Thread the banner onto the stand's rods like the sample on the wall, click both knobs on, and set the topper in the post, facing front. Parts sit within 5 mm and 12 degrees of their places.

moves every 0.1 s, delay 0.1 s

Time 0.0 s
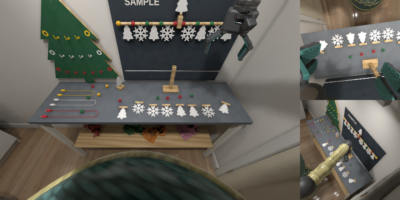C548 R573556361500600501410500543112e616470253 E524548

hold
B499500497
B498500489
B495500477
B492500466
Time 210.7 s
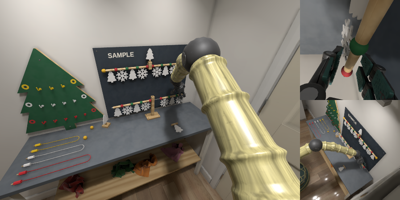C530 R573619481541580544469466589040e541517350 E494530

hold
hold
hold
hold
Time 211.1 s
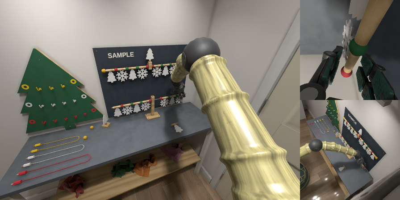C530 R573619481541580544469466589040e541517350 E494530

R500495498
R501490496
R502484490499500501500
R503482482497500501487e512478488
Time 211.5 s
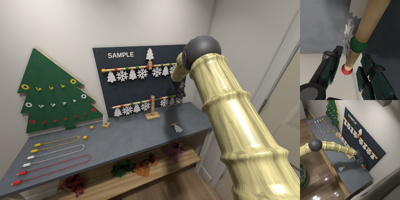C530 R573616480540580544469466589040e542513348 E494530

R505484470493500503500
R506489459490500505500
R505499449487499506500
R501505447484499507500
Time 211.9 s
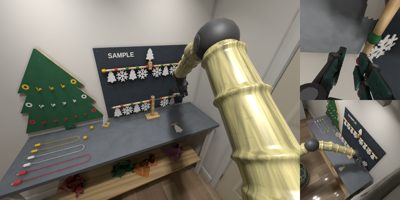C530 R575611465536586535470474592027e551500340 E494530

R494515450483499508500e532488489
R486524455482499508500e528498497
R478532461482499508500e519508506
R471538467482499508500e513517513
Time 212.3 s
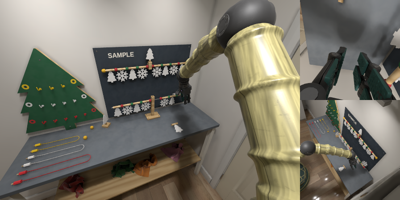C530 R571618444525596514470494595027e561498337 E494530

R468542470483499507500e510523517
R469543472483499507500e507526519
R472541478485499507500e505529520
R477538485488500506500
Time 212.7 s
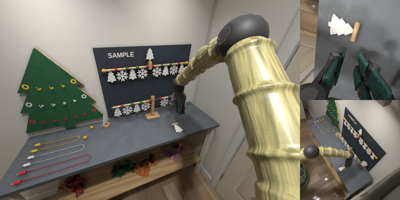C530 R557636432514599490468514594027e564508345 E494530

R485534492492500504500
R492528498495500503500
R496518501
R498511502499500501500
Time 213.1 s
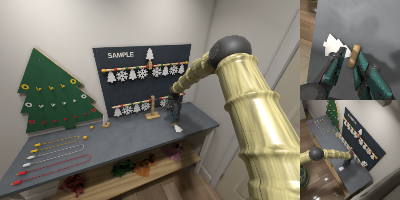C530 R552650429508597479467522592027e564518351 E494530

R499504501
hold
hold
R500500500
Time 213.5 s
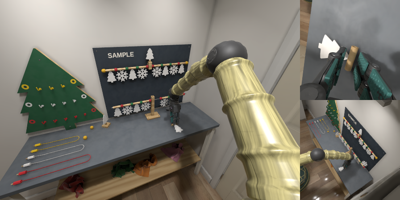C530 R551652430508597479467523592027e564519351 E494530

R500502500
R501504499
R501505499
R500504500
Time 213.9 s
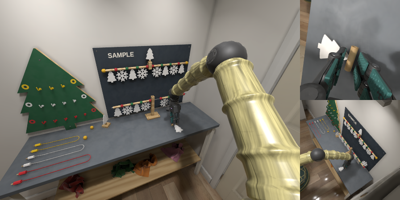C530 R552653430508597479467523592027e564520352 E494530

R499504500
R499504500
R500504500
R500504500
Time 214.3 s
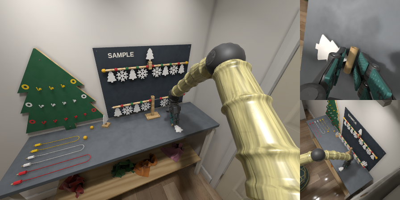C530 R552655430508597479467523592027e564521353 E494530

R500504499
R500503499
R500500500
hold
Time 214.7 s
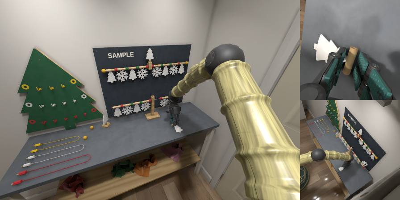C530 R552656430508597479467522592027e564522353 E494530

hold
hold
hold
hold
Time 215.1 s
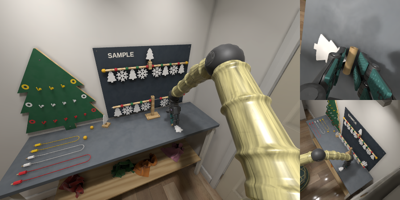C530 R552656430508597479467522592027e564522353 E494530

R500500499500500500482
hold
hold
hold
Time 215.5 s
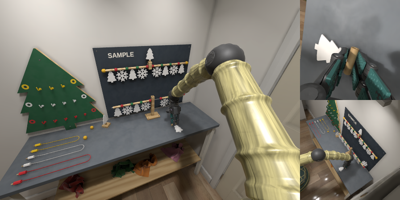C530 R552656430508597479467523592015e564522353 E494530

R499499500
R499495500
R500488500
R500480500
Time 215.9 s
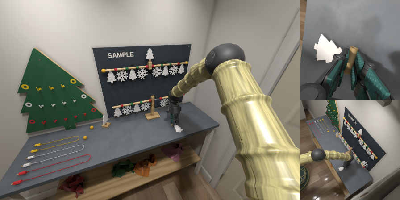C530 R551654430508597479467523592015e564520352 E494530

R500476500
R500476500
R500481500
hold
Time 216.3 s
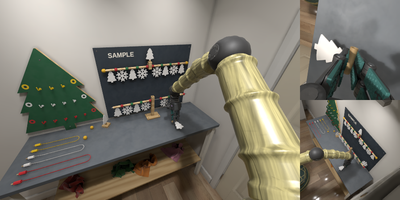C530 R552644430508598479467522592015e564514349 E494530

R499498500
hold
hold
R505497505502500501500
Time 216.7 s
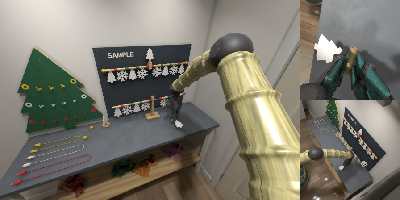C530 R551643430508597479467523592015e564514348 E494530

R511494511505500502500
R520489519510501504500e523493493
R527484528514501505500e532492490
R534480535518500506500
